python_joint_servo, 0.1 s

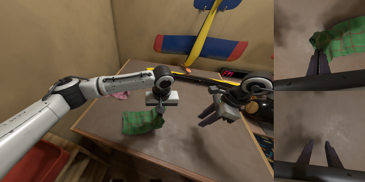R joints 90 80 -97 120 -88 78 -26, 375 -330 876, 3 14 -99, 91 -41 -3, 37. L joints 77 -1 -81 86 73 -89 -100, 409 -121 880, 6 -15 -99, 10 98 -14, 3. Torso joints 341. Base. Head 0 45. Camera 151 1 1312, 71 0 -71, 0 -100 0
right.servo_j([1.570, 1.391, -1.685, 2.089, -1.543, 1.357, -0.456])
right.gripper.move(0.037)
left.servo_j([1.344, -0.026, -1.421, 1.507, 1.280, -1.552, -1.740])
left.gripper.move(0.003)
torso.move(0.341)
base.move(0.000, 0.000, 0.000)
head.move(0.002, 0.786)

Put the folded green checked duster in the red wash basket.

right.servo_j([1.570, 1.391, -1.685, 2.090, -1.544, 1.357, -0.456])
left.servo_j([1.344, 0.000, -1.402, 1.534, 1.292, -1.551, -1.740])
left.gripper.move(0.006)
head.move(0.005, 0.785)
